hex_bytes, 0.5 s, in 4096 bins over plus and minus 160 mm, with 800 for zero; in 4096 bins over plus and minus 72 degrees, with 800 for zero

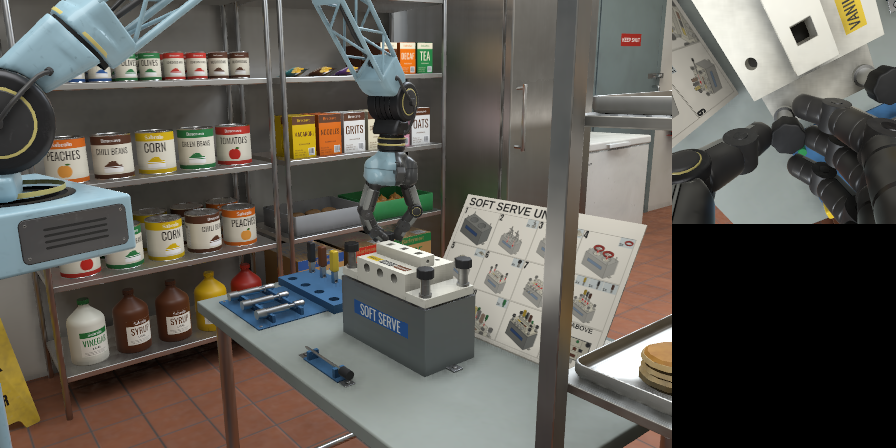R 104 320 1251, -5 100 -1, -100 -5 -7, 25, tips 0 -22 176, 30 15 176, 0 27 179, -30 15 176. Base. Camera 527, -1 23 97, 100 3 0

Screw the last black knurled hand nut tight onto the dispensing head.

8048108188247DED48EE08007DA80E80081D80780082A80980081D807800800800
